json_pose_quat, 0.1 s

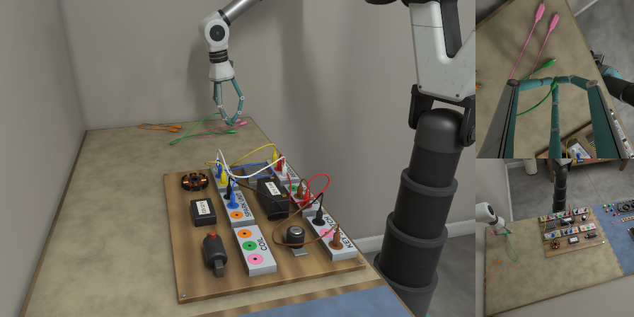R 200 -604 50, -14 6 -99, -15 99 8, 7, tips 0 -10 198, 9 4 199, -8 6 200. Base. Camera 785 384 474, -48 -76 -44, -85 53 0
{"arm": {"position": [0.200, -0.604, 0.050], "rotation": [0.067, 0.076, -0.994, -0.034], "gripper": 0.007, "thumb": [0.000, -0.010, 0.198], "index": [0.009, 0.004, 0.199], "middle": [-0.008, 0.006, 0.200]}, "base": [0.000, 0.000, 0.000]}

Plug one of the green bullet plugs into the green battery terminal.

{"arm": {"position": [0.200, -0.602, 0.055], "gripper": 0.000, "thumb": [0.000, 0.002, 0.194], "index": [-0.007, -0.005, 0.192], "middle": [0.009, -0.006, 0.192]}}
